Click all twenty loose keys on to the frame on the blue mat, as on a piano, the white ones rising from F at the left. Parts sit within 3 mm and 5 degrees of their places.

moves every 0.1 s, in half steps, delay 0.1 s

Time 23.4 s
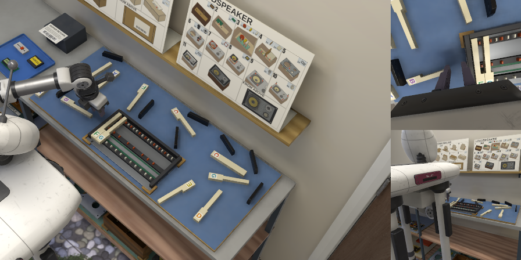C553 R437856533513598514577499437026e346813493

R400504581491496509500
R402506580491496509500
R402506580491496509500
R402506580489496508500
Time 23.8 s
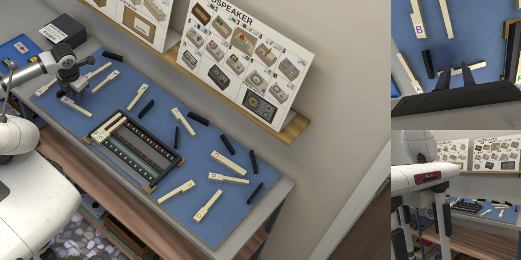C553 R415858551507600507579499439026e343815490

R407506578490496507500
R415508571493496508500
R437508553495498507500
R458506536496498505500
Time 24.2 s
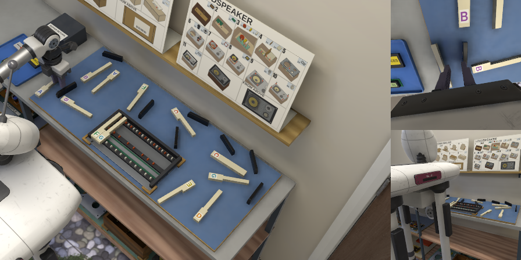C553 R399859564502600501581499441026e345816492

R481502516
R495500507
hold
hold
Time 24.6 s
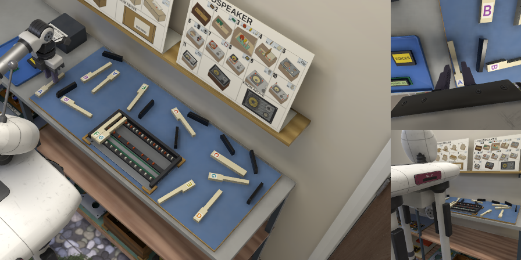C553 R393860569500600499581499441026e346816494

hold
R500500500
hold
R501506502
R502512504
R504520503
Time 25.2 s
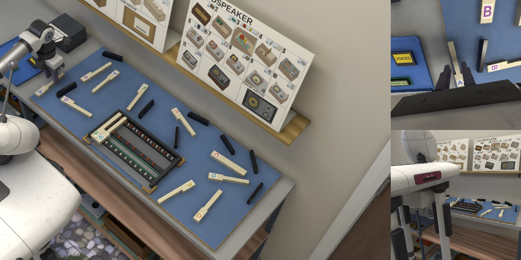C553 R394860569500600499581499441026e346816494

R503524501
R501522502
R501516502500500500474
R500508500
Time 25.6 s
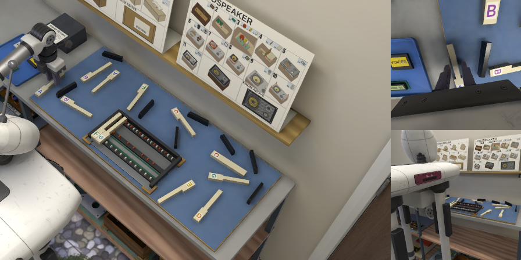C553 R394864570500600499581499441026e346818495

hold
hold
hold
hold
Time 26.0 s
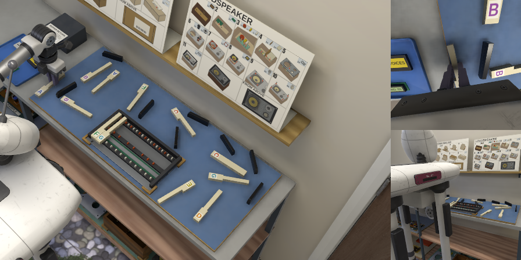C553 R394865570500600499581499441011e346818495

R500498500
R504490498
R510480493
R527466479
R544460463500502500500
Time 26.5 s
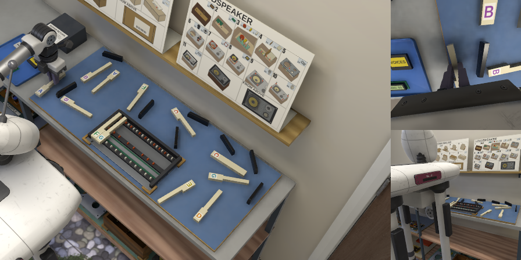C553 R396862568500600499581499441011e346817495

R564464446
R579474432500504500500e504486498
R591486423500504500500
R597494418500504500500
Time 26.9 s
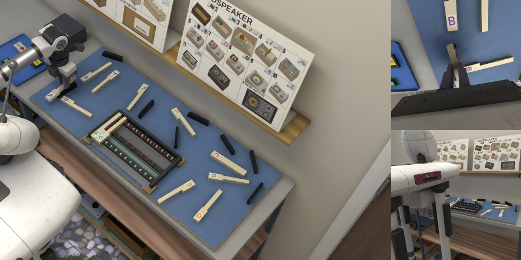C553 R409856557500600500580500440012e347813494

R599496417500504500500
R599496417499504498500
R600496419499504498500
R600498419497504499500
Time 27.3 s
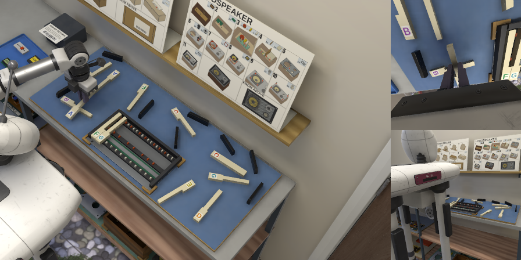C553 R428855541500600500578500438011e350810496

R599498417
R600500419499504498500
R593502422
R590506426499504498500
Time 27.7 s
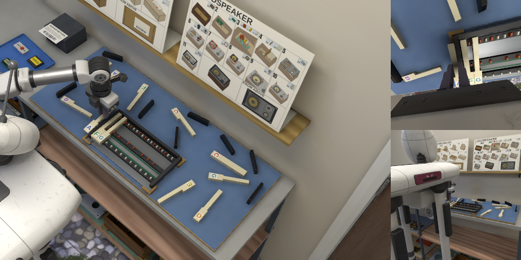C553 R447855525499600500576501435000e359805502

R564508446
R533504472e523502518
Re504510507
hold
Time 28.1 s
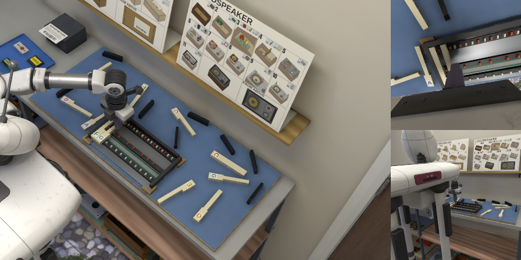C553 R458856515499600500576501435000e369802507

R500500500500500500519
R489500510500502500500
R474502525500506500500
R452502550500512500500
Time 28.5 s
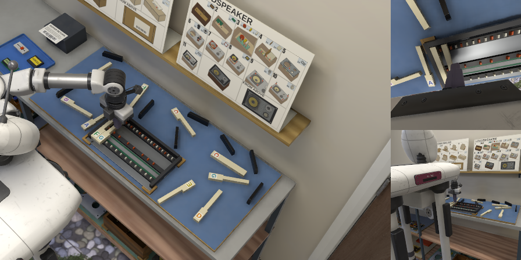C553 R457856516499600500575500434003e368803507

R431504570500516500500
R429504571500516500500
R445504554500512500500
R470502529500508500500
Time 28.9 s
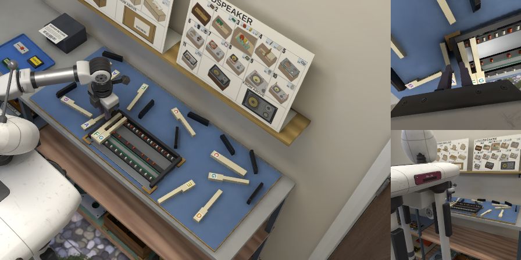C553 R444857529500600500568500427019e360808504

R489500513
R497500504
hold
hold
R500506500500500500503
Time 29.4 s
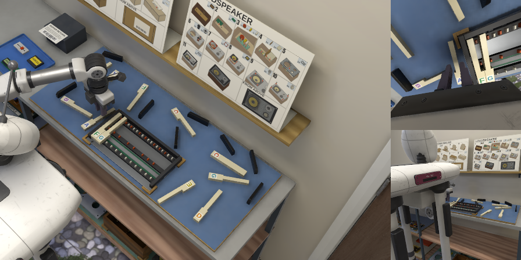C553 R442857531500600500566500425019e357810503

R499514498
R496526497
R496532497
R497528499
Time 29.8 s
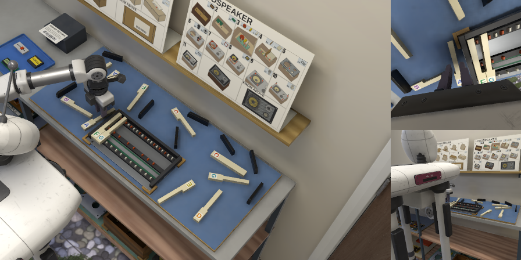C553 R442859531500600500566500425019e357811503

R500520500
R500512500
hold
hold
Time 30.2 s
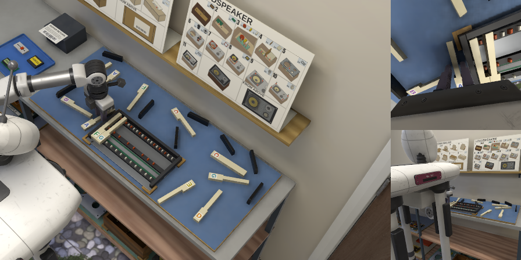C553 R441864531500600499566500425022e356813503

R500500500500498500478
hold
hold
hold
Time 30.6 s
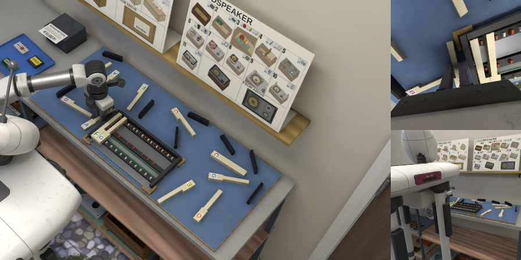C553 R441864531500600499567500426012e356813503

R500498500
R500488500
R502476499
R506460495
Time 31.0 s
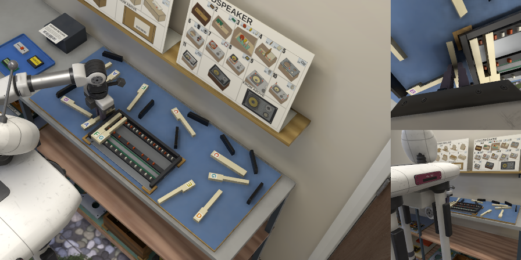C553 R441863531500600500567500426011e356813503

R513450486500498500500
R533454465500494500500
R553468445500488500500
R568488431500486500500
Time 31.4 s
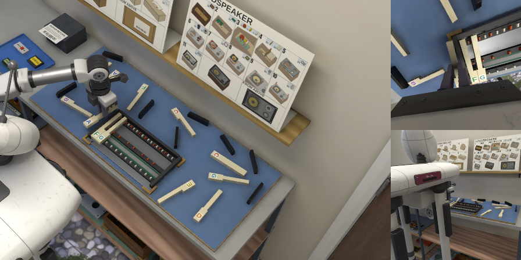C553 R446854526500600500569500428011e359808503

R569504430498486501500
R555512445498488501500
R533512467500492500500
R513508486
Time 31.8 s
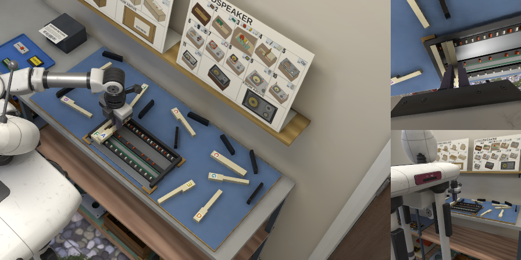C553 R458855514499600500576500435011e369801507

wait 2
R500500500
hold
R500502500
R500506500
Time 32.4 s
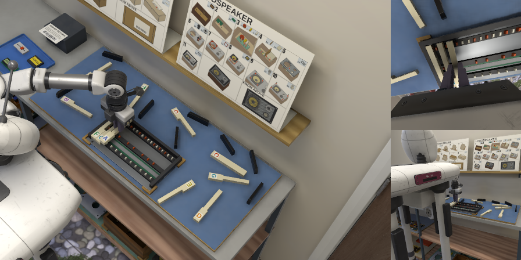C553 R458855513500600500576500435011e369801507

R502512499
R502516499
R500518500
R498518501499500498500
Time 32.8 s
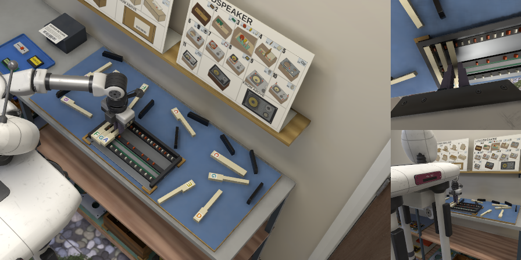C553 R459858513499600500576500435011e369802507

R498518501
R500520500
R500516500
R500516500
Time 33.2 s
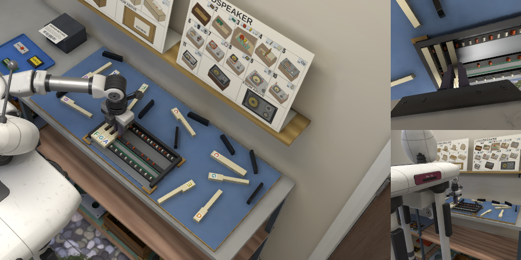C553 R458860513500600499576499435011e369803508

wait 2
R500508500500500500510
R500502500500500500503
hold
R500502500
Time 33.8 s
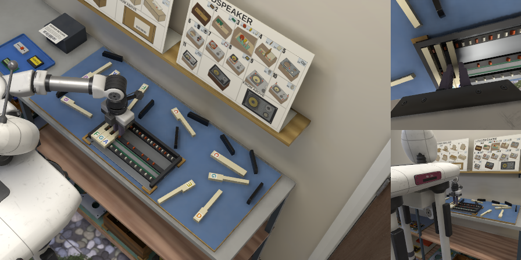C553 R459860513500600499576499435019e369803508

hold
hold
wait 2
R500486500
R499476503
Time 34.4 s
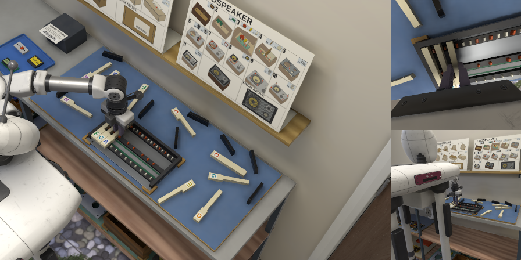C553 R458860513500600499576499435014e369803508

R494478519
R486490539502500499513
R475498574504502495500
R465500602506502495500
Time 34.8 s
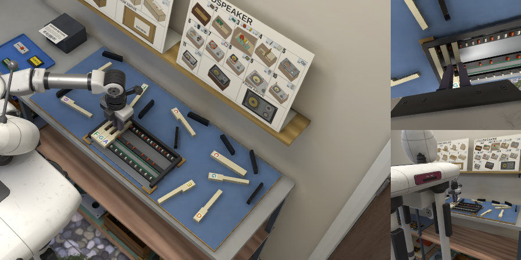C553 R457857518501600500576500435014e366804507

R458502623508502494500
R456502631510504493500
R454504632510504493500
R454506632510504493500
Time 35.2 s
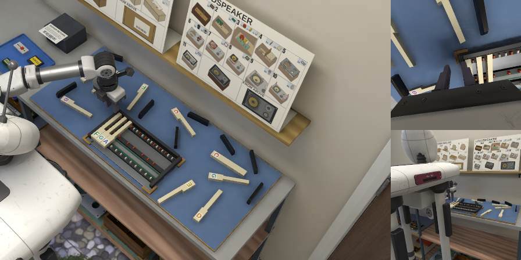C553 R450857539505600504574499433027e363808506

R457506633510504493500
R457506633510504493500
R457506629508504494500
R461508620508504494500
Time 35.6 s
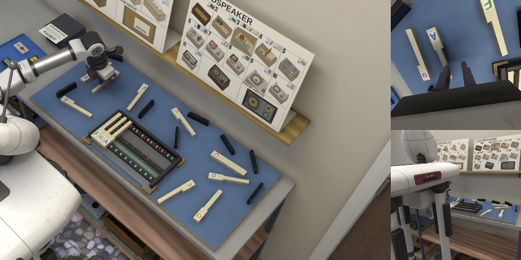C553 R441858566511599509572499431027e363814508

R470506594507502496500
R481504564507502496500
R490500532
hold
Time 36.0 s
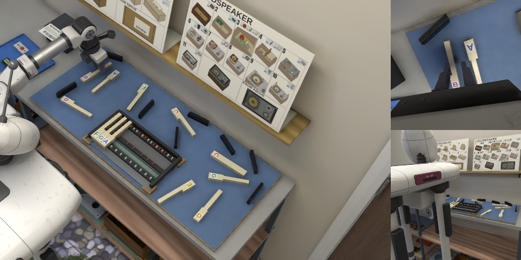C553 R435859585514598513571499430027e367817512

hold
hold
hold
R501506502
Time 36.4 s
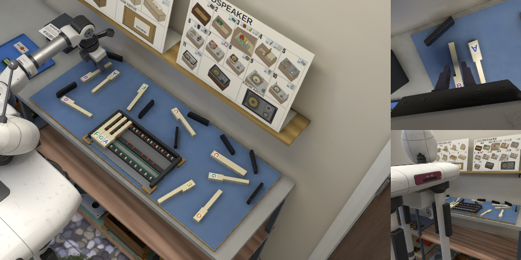C553 R434859586514598514571500429027e367818512

R504512503
R504520503
R504524503
R501524502
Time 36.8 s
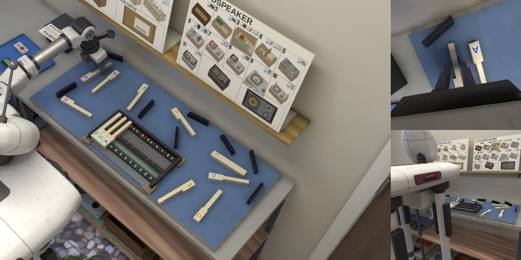C553 R435862587514598514571500429027e367819512

R501518502500500500473
hold
R500502500
hold
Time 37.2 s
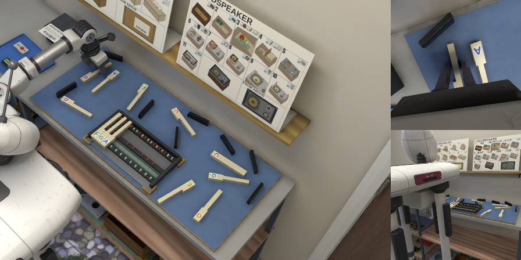C553 R435865587514598514571500429027e367820513

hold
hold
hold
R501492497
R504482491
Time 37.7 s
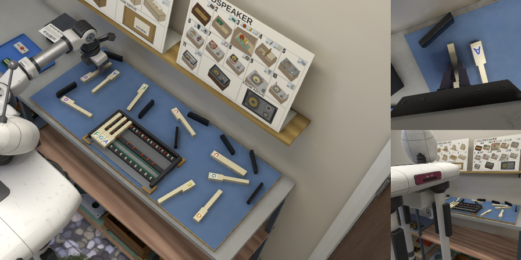C553 R435865587514598514571500429013e367820512

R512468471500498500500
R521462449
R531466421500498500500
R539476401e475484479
